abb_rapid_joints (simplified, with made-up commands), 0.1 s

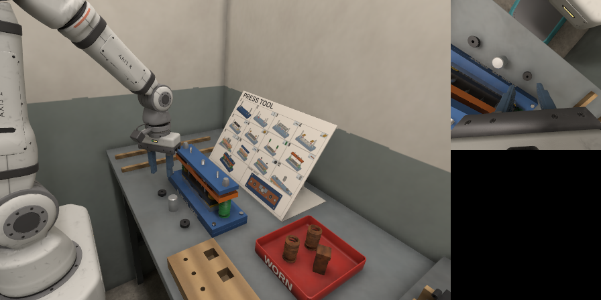R joints -21 4 133 0 43 -21, 382 123 91, 0 0 -100, -67 74 0, 42. Torso joints 410. Base. Camera 187 -529 490, 48 76 -44, 85 -52 4
MoveAbsJ [-20.9,3.5,133.0,-0.1,43.4,-21.0], v10, fine, tool0;
g_MoveTo 41.9;
Set_torso [409.7];
Set_base [0.0,0.0,0.0];

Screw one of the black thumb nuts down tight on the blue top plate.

MoveAbsJ [-21.3,7.1,135.3,-0.1,37.5,-12.0], v200, fine, tool0;
Set_base [0.1,0.0,0.0];
